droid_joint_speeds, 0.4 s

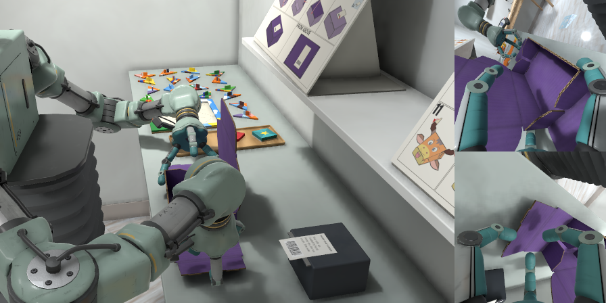R joints 66 57 -70 109 -113 89 110, 458 -217 797, 2 41 -91, -4 91 41, 45, tips 0 -33 133, 26 15 132, -26 15 132. L joints 31 38 -30 107 -98 78 164, 448 67 841, 1 -94 -35, -87 16 -47, 142, tips 0 87 142, 51 -30 152, -81 -45 139. Torso joints 255. Base. Camera 381 -949 1386, 13 89 -44, 99 -14 1

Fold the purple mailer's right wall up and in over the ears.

[0.03, 0.02, -0.03, 0.01, 0.06, -0.06, 0.01, 0.71, 0.000, 0.004, -0.002, 0.000, 0.000, 0.000, 0.000, 0.000, 0.000, 0.00, 0.00, 0.00, 0.00, 0.00, 0.00, 0.00, 0.10, 0.000, 0.000, 0.000, 0.000, 0.000, 0.000, 0.006, 0.000, 0.004, -0.002, 0.000, 0.000, 0.000]
